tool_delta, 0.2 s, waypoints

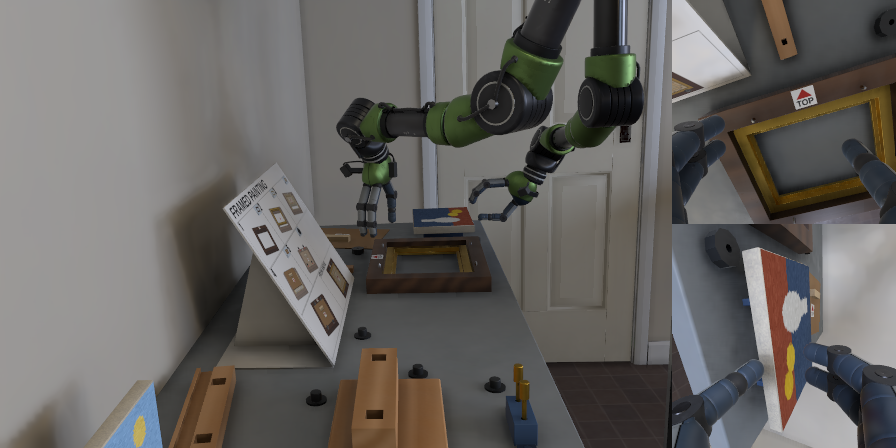R 348 406 1697, -91 41 8, -41 -91 4, 34, tips 0 -26 145, 12 25 147, -12 25 147. L 74 357 1404, 0 100 0, 49 0 87, 100, tips 0 59 145, 12 -58 146, -12 -58 147. Base. Camera 476, -1 24 97, 100 6 0

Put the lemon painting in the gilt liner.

R497484529500500500501t500500500i500500499m500500499 L500500500499499501499t500500500i500500500m500500500 B500500500
